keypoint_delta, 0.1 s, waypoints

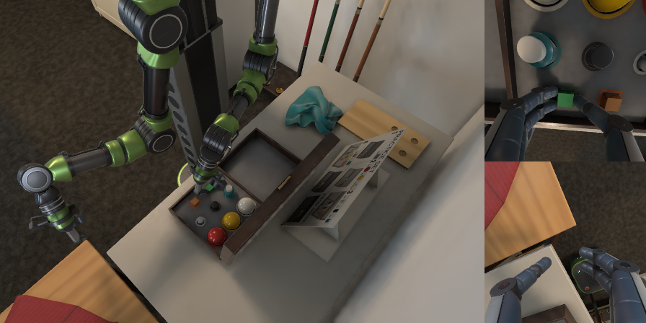R -528 988 343, 0 100 0, -47 0 88, 42, tips 0 -30 145, 12 29 146, -12 29 146. L -146 1074 525, 0 100 0, -67 0 -74, 23, tips 0 20 145, 12 -19 146, -12 -19 146. Base. Camera 1120, -2 86 50, 100 3 0

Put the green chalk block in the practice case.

R501500500497500504501499497t500499500i500500500m500500500 L500500500495501495505501505t500503500i500497500m500497500 B500500500
